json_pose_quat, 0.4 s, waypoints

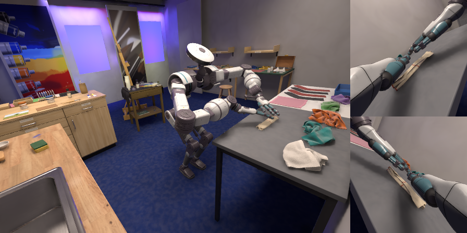R 631 58 810, 27 18 -95, 82 48 33, 35, tips 72 128 92, 38 177 119, 6 190 126. L 636 243 807, 29 -18 -94, -82 46 -34, 35, tips 73 -128 92, 37 -178 120, 6 -189 126. Base. Camera 1107 -1068 1407, -72 57 -41, 65 76 -8
{"right": {"position": [0.631, 0.058, 0.810], "rotation": [0.076, 0.490, 0.856, 0.146], "gripper": 0.035, "thumb": [0.072, 0.128, 0.092], "index": [0.038, 0.177, 0.119], "middle": [0.006, 0.190, 0.126]}, "left": {"position": [0.636, 0.243, 0.807], "rotation": [0.080, -0.496, 0.851, -0.150], "gripper": 0.035, "thumb": [0.073, -0.128, 0.092], "index": [0.037, -0.178, 0.120], "middle": [0.006, -0.189, 0.126]}, "base": [0.000, 0.000, 0.000]}

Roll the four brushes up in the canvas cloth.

{"right": {"position": [0.630, 0.060, 0.766], "rotation": [0.103, 0.484, 0.847, 0.194], "gripper": 0.036, "thumb": [0.072, 0.128, 0.091], "middle": [0.006, 0.189, 0.126]}, "left": {"position": [0.636, 0.240, 0.763], "rotation": [0.109, -0.491, 0.842, -0.197], "index": [0.037, -0.178, 0.119]}}
